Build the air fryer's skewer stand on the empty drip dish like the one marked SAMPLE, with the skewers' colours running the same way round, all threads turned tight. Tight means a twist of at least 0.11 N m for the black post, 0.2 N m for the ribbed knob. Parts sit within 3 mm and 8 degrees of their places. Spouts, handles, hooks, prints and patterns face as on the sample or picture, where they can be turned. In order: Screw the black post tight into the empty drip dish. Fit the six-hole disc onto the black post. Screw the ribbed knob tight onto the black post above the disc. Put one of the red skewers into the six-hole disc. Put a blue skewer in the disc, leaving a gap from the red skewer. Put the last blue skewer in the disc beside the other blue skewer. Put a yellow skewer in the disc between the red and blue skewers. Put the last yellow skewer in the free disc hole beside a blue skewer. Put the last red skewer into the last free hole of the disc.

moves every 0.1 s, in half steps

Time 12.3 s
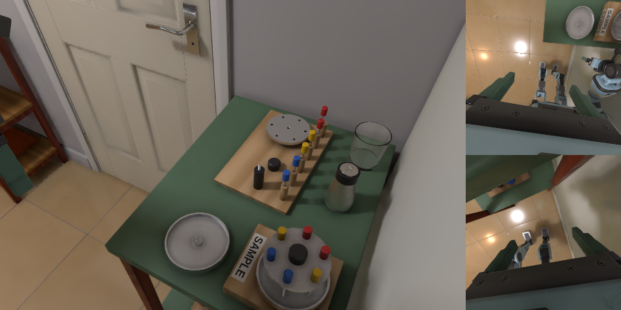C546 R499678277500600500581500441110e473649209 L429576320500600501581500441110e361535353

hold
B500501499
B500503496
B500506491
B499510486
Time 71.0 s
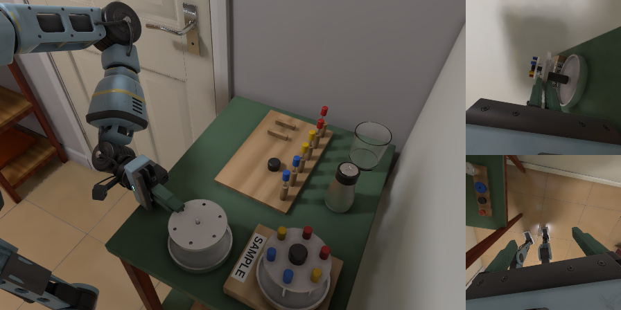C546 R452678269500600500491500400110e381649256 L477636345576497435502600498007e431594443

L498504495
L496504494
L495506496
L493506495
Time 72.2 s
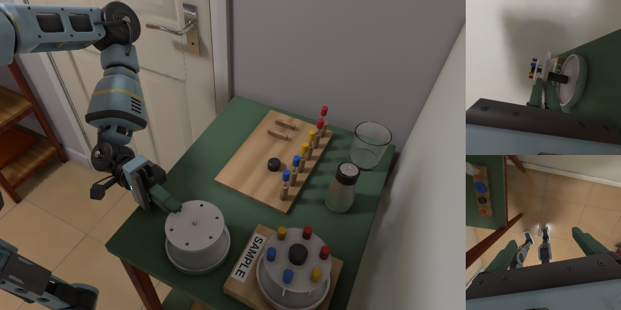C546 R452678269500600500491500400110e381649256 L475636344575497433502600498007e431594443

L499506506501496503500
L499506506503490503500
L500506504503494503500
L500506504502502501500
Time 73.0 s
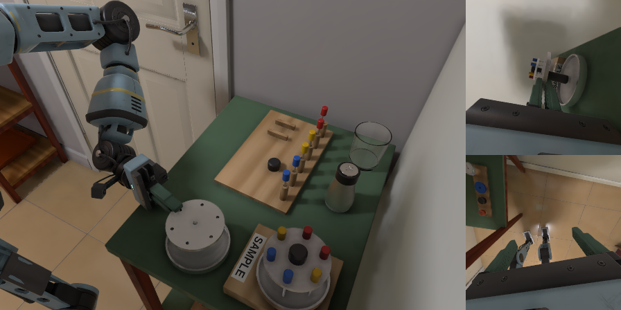C546 R452678269500600500491500400110e381649256 L475636345575497433502600498007e430593444

L500506500503492503500
L502506501
L502506501
L500506500501504503500
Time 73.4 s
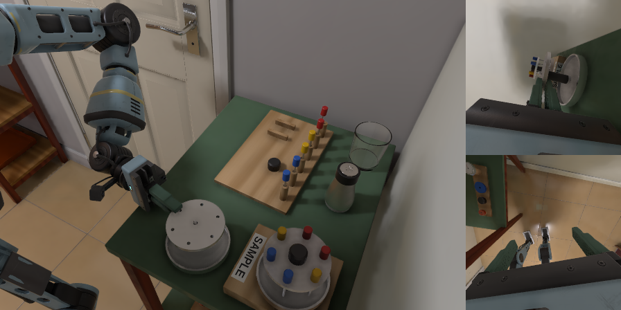C546 R452678269500600500491500400110e381649256 L475636345576497435502600498007e430594443

L499506502501506503500
L500506500501502503500
L500506500501496503500
L497506501501492503500
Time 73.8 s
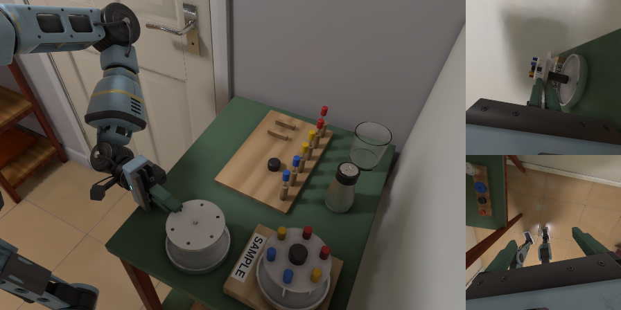C546 R452678269500600500491500400110e381649256 L475636345576497435502600498007e430594443

L497504503503496503500
L499506502503504503500
L501506503501508503500
hold
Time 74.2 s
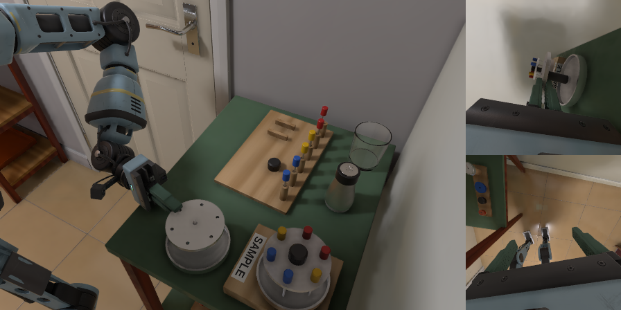C546 R452678269500600500491500400110e381649256 L475636345575497434502600498007e430594444

hold
hold
L500500500500500500500
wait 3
L500500500500500500517
hold
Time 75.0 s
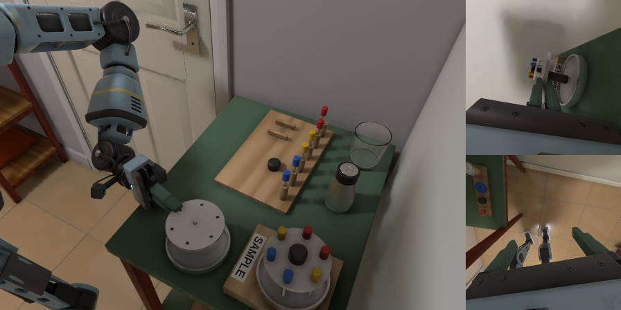C546 R452678269500600500491500400110e381649256 L475636345575497434502600498008e430594444

hold
hold
L497502501
L490504509501498503500
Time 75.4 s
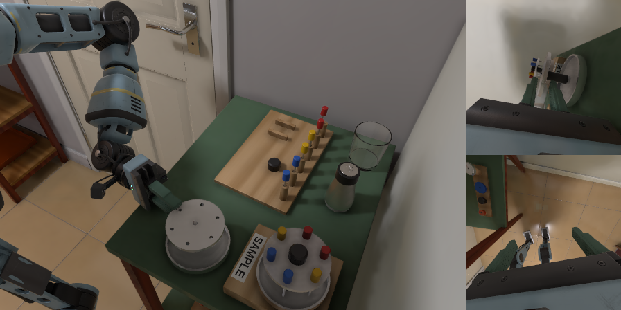C546 R452678269500600500491500400110e381649256 L475636345575497434502600498024e430594444

L481504518503496503500
L471502527
L466494529
L474476521
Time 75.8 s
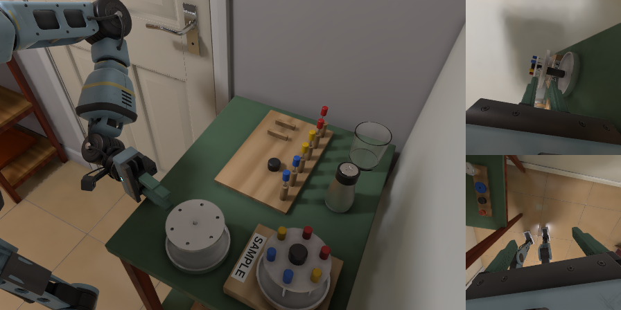C546 R452678269500600500491500400110e381649256 L469635351576499435500600499024e425592448

L488464512502502501500
L506464507507510503500
L522472509517520507525
L544484519529526513500
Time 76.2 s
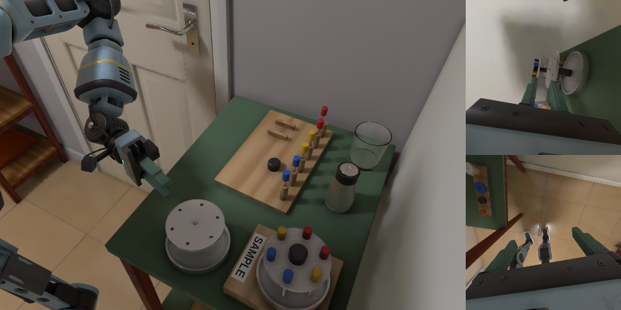C546 R452678269500600500491500400110e381649256 L471628353569509428497600509031e419584453

L561494530538526514500
L572500539541522515500
L573506542540518517500
L561506535532512516500
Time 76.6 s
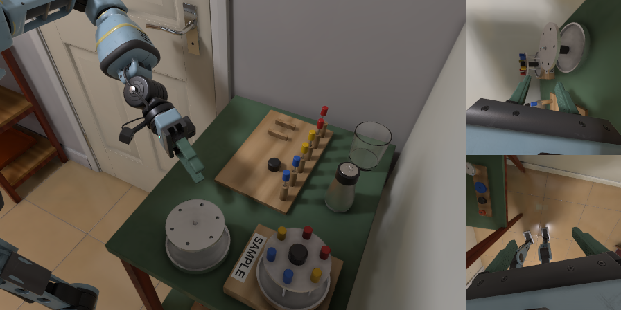C546 R452678269500600500491500400110e381649256 L487628361555537425489592538049e416573457

L548506525525508513500
L542506524521506511500
L541504526519504510500
L545506528523502512500
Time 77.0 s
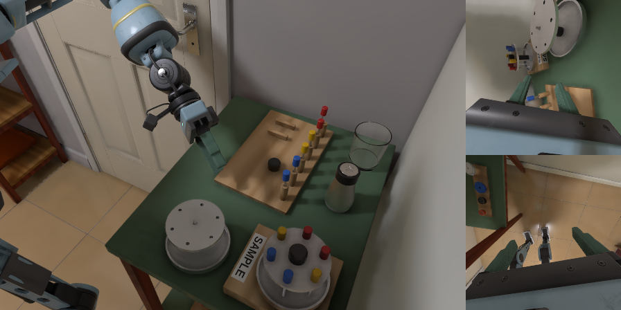C546 R452678269500600500491500400110e381649256 L496630366548553430483584552049e424561453

L552508531528502516500e551436461
L559508534532500518500e547452461
L562514537536500522500e552462455
L567516546546498530500e561468443
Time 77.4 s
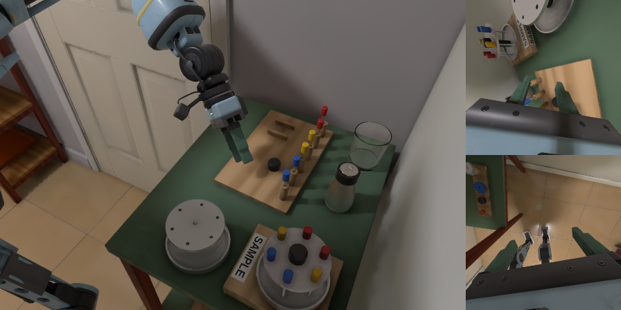C546 R452678269500600500491500400110e381648256 L508632374537576446472565571049e435551444

L567514546552496537500e571480430
L562516544553492540500e575494421
L549516538551486539500e572510418
L538518534549482538500e566524415
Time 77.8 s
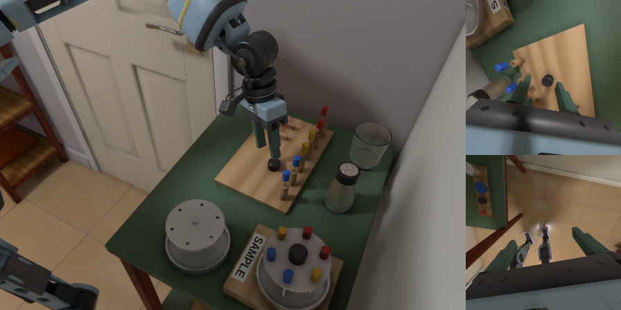C546 R452678269500600500491500400110e381649256 L521635384514597482452522585049e450549428

L524520525542484533500e557536422
L511518515528488525500e539538445
L501512507516492513500e519524471
Le506510492
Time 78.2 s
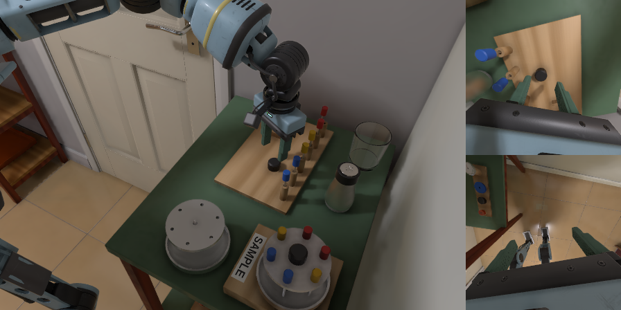C546 R452678269500600500491500400110e381649256 L523638387499600501444498583049e459556416

hold
hold
hold
L503508499
L503516497498502499500
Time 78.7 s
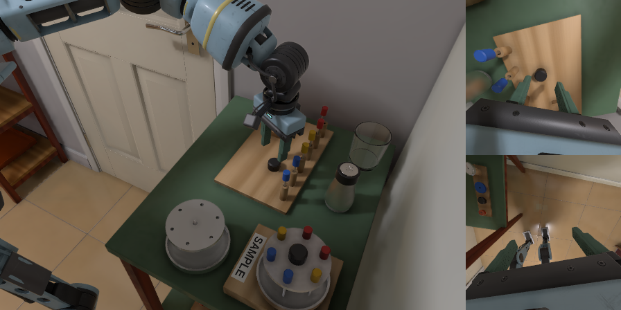C546 R452678269500600500491500400110e381649256 L524638387499600501444499583049e459556416

L504528495
L506536496498502499500
L503538497
L501532498
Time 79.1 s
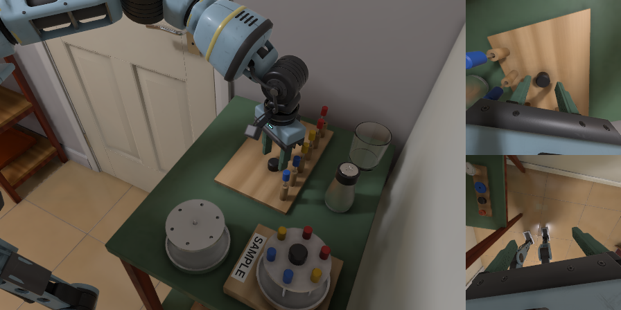C546 R452678269500600500491500400110e381649256 L524645386499600500445500584049e460561414

L499524497498500499500
L499514497
L500506500
hold
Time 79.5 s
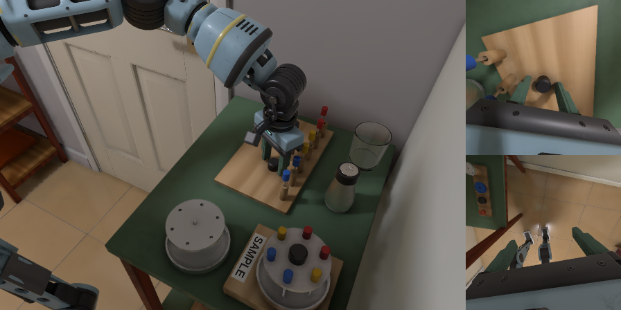C546 R452678269500600500491500400110e381649256 L524649386500600499445500584049e461563414

hold
L500500500500500500460
L500500500500500500460
L500500500500500500460
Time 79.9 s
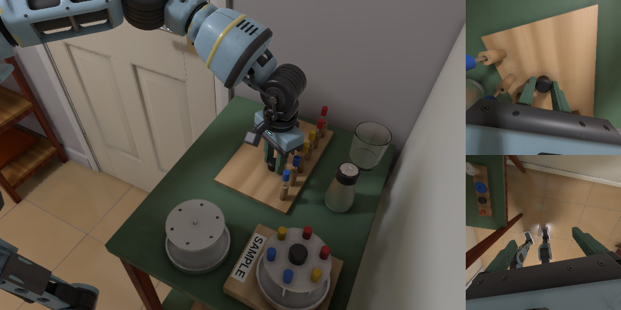C546 R452678269500600500491500400110e381649256 L524649386500600499445500584028e461563414

L500500500500500500470
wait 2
L500490500
L498480499
L492468492500494500500
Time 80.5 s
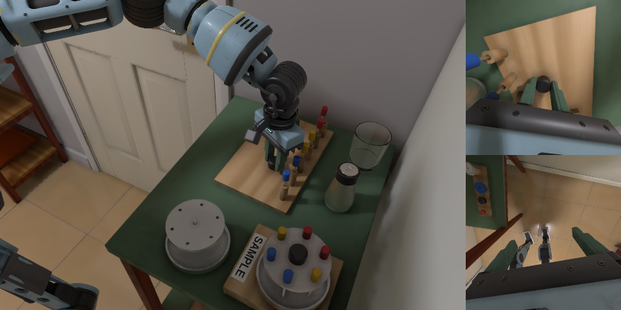C546 R452678269500600500491500400110e381649256 L524647386500600499445501583028e460562414

L483462480498486499500
L469454461496484500500
L452452445495486502500
L443452434497488503500e487472516
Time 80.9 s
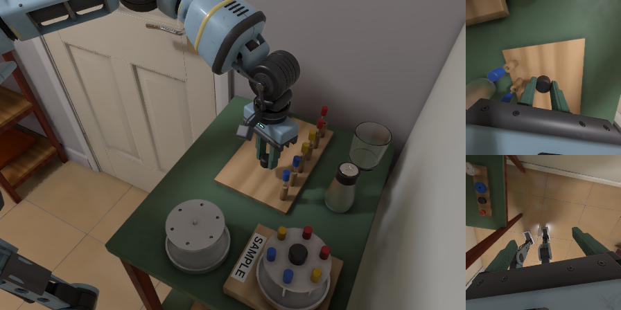C546 R452678269500600500491500400110e381649256 L518638378500600497437503577028e458554417

L441454429498492504500
L437458428498496504500
L436460425
L435462427
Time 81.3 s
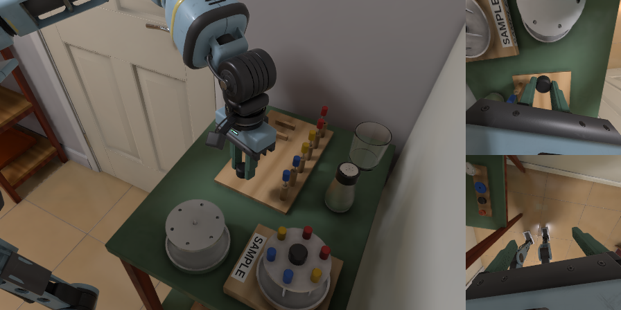C546 R452678269500600500491500400110e381649256 L504628362499600496433502575028e457548418

L436462425500500500500
L438466426500498500500
L439470428503494499500e505462463
L446478438504490500500
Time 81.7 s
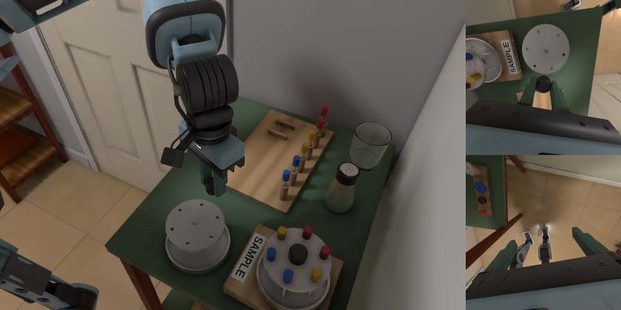C546 R452678269500600500491500400110e381648256 L490621346500600496432502573028e457541411

L457486449504488500500
L470500468504488502500
L484504482502490501500
hold
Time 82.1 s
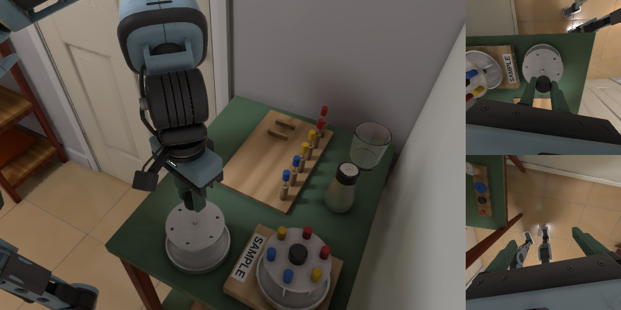C546 R452678269500600500491500400110e381648256 L484620338500600499426500567028e459538405

hold
hold
L501508498
L501518498
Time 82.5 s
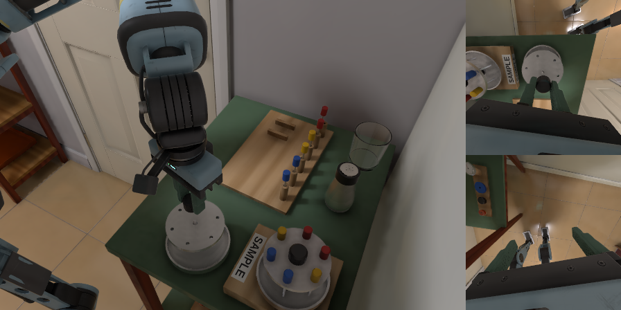C546 R452678269500600500491500400110e381648256 L483621338500600499426500567028e459538405

L501532498
L501542498501500498500
L501540498
L502532496
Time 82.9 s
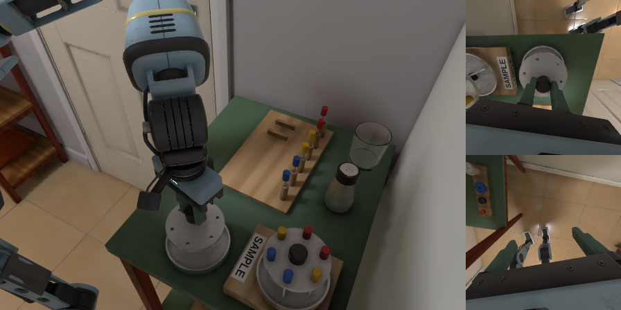C546 R452678269500600500491500400110e381648256 L484629337500600500426500567028e461542403

L501522498
L500516500
L500514500
L500512500
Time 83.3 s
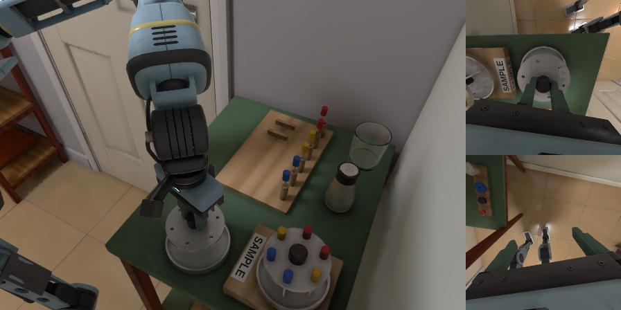C546 R452678269500600500491500400110e381648256 L484633337500600500426500567028e462544402

L500506500
hold
hold
L500502500502514501500
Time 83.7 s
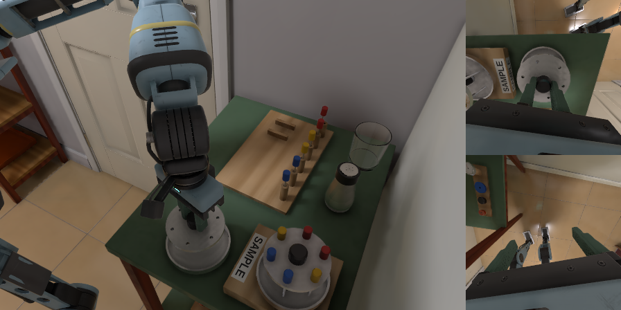C546 R452678269500600500491500400110e381648256 L484633337500600499426500568028e462545402

L500502500502534501500
L500502500501564498500e502500496
L500502500501588498500
L500502500500602500500
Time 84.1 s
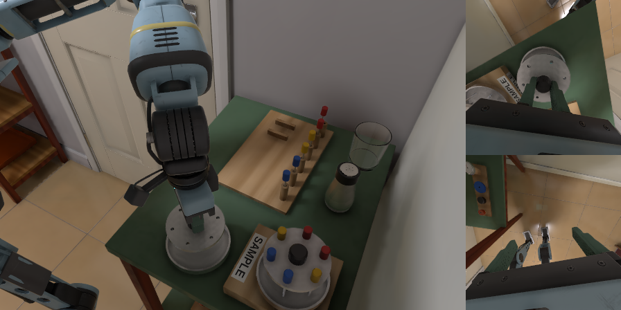C546 R452678269500600500491500400110e381649256 L484633337500600500470500595028e462545402

L500502500500608500500
L500502500500612500500
L500502500500614500500e501508503
L500502500500612500500
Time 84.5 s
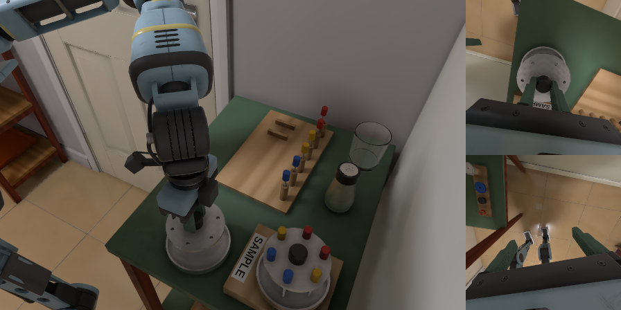C546 R452678269500600500491500400110e381649256 L484633337500600500550500587028e462548403

L500502500498612499500
L500502500498612499500
L501502498500610500500e501508503
L501502498499610502500
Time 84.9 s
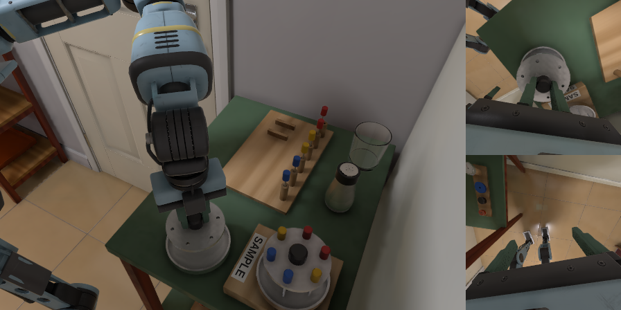C546 R452678269500600500491500400110e381649256 L484633337500600501598500522028e463550404

L498502499499612502500e500508504
L498502499497612501500
L498504499499612502500e500510504
L498504499499610502500
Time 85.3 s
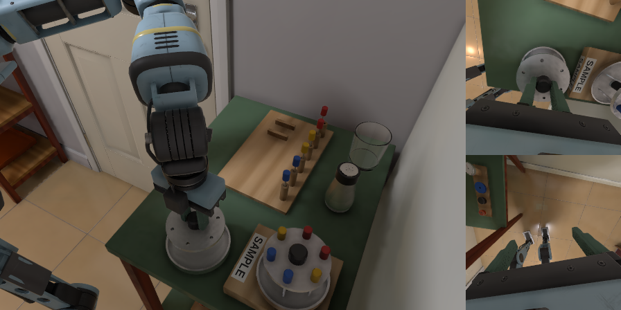C546 R452678269500600500491500400110e381649256 L484633337501600501581499442028e463552405

L498504499499610502500e501506498
L498504499499610502500
L498504499499606502500
L498504499501580503500
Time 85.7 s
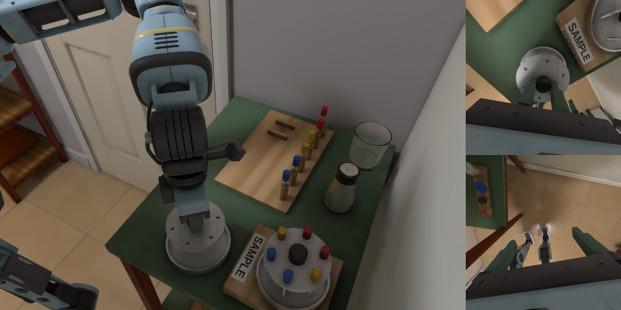C546 R452678269500600500491500400110e381648256 L484633337501600500517500401028e463553406

L498504499501552503500
L498504499501540503500
L498504499501536503500
L498504499501536503500
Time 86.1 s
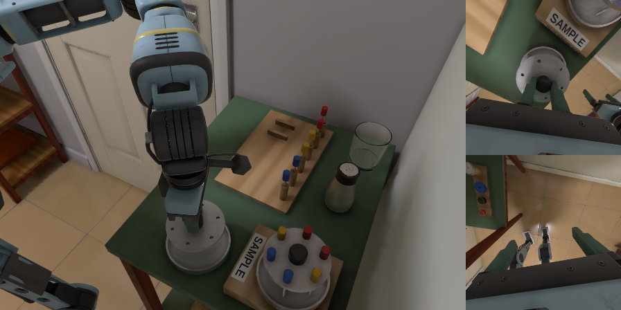C546 R452678269500600500491500400110e381648256 L484633337501600500486500401028e463555406

L498504499501538503500e502498496
L498504499501544503500
L498502499502548501511
L498502499502534501500
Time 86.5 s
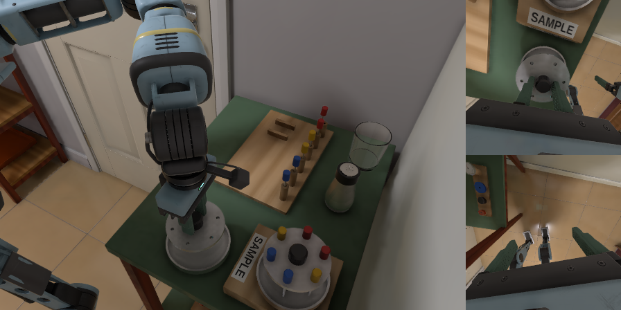C546 R452678269500600500491500400110e381649256 L484633337501600500455500411039e463555407

L500498500
L500496500501484503500
L500498500500456500500
L500500500500424500500e500490496
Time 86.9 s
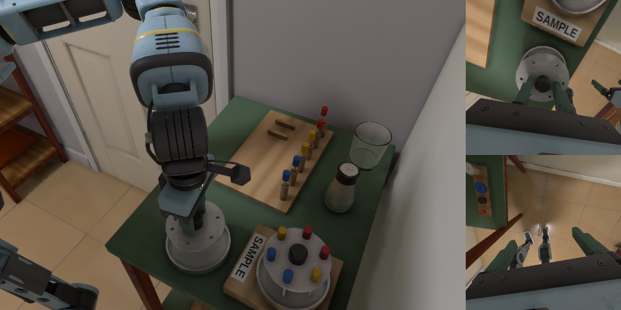C546 R452678269500600500491500400110e381649256 L484633337500600500474500403039e463555406

L501500503500402500500
L502500501500392500500
L500502500500390500500
L498500499500390500500e500492496
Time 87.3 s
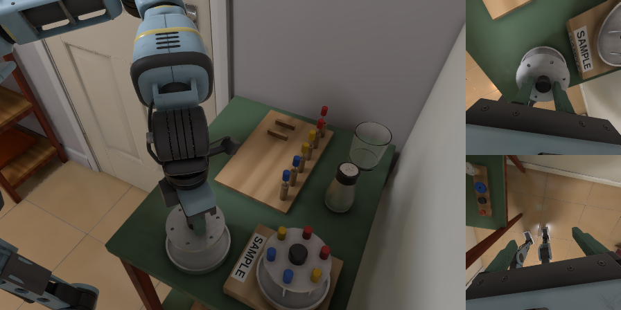C546 R452678269500600500491500400110e381649256 L484633337500600500552500415039e463553406

L498500499500390500500
L500500500500392500500
L500502500500392500500e501490494
L500500500500390500500
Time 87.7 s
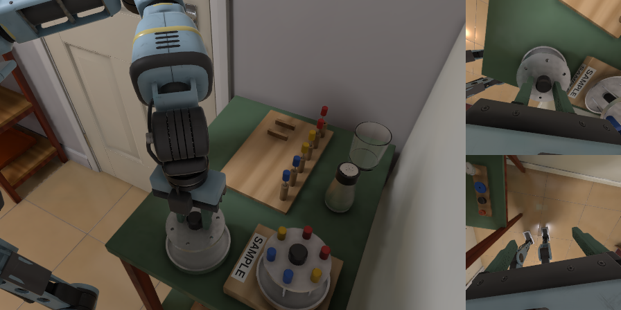C546 R452678269500600500491500400110e381649256 L484633337500600500598500480039e463551405

L500498500500390500500
L500500500502390501500
L500500500502392501500e501490494
L500500500501392498500
